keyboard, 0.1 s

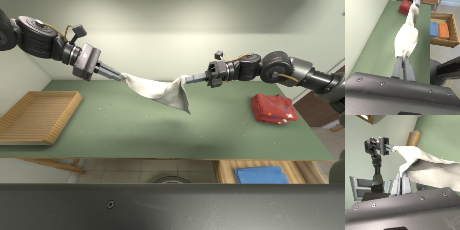R 62 280 364, -98 21 -7, 15 86 49, 3. L -211 273 377, 74 66 13, 3 16 -99, 7. Base. Head 0 54. Camera 1382, 0 81 58, 100 0 0

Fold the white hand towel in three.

R> d3 r7 k3 e1 l1 x3 L> f9
